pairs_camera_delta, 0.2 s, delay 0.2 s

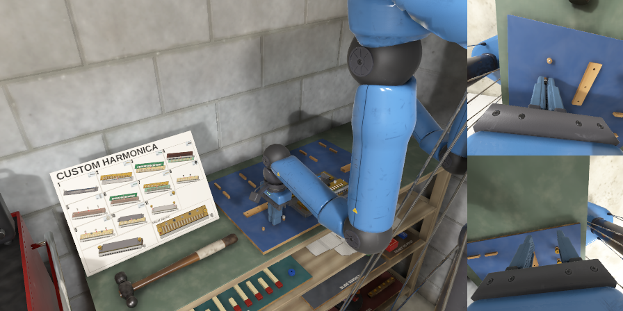R 563 -27 1292, 5 86 51, 52 41 -75, 47. L 128 196 1076, 4 86 51, -53 -41 74, 7. Base. Camera 757, -5 -86 -51

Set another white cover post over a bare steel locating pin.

R: position x=+0 y=+0 z=+0 | L: position x=+14 y=-40 z=-11 rotation rx=+0.1 ry=+0.0 rz=+0.0 grip=-3 | base forward=+0 left=+0 turn_left=+0.0
